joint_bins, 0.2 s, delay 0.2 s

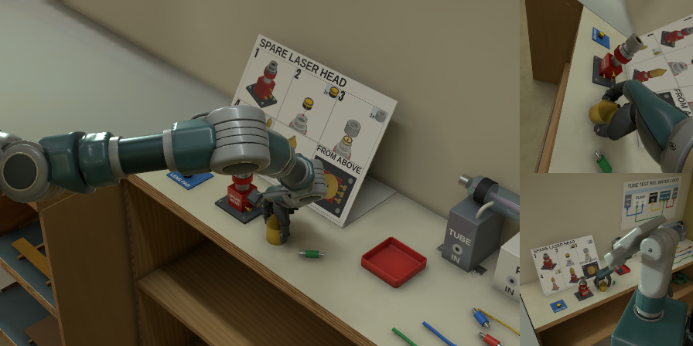R joints -34 108 -15 83 -3 33 82, 427 -505 30, 0 0 -100, 82 57 0, 51, tips 16 14 125, 25 81 126, 6 80 125, -10 42 57, -22 41 52. Torso joints 730. Base. Camera -966 -790 1222, 78 18 -59, 24 -97 1

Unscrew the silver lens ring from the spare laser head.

130 129 127 128 128 128 128 146 129 129 128 128 128 128 128 128 128 128 129 129 128 128 128 128 128 128 128
